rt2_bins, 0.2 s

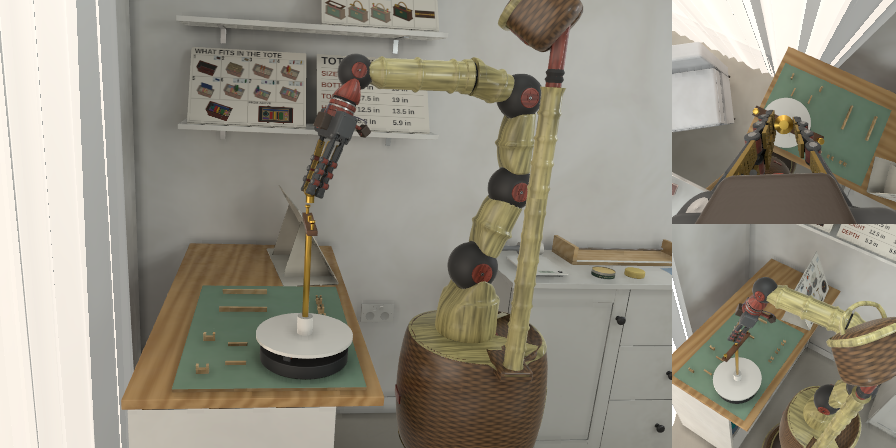R 463 82 452, 33 16 -93, 48 -88 1, 28. Camera 538 1411 714, -10 -96 -26, -99 9 5

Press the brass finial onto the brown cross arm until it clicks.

0 124 126 119 128 128 128 217
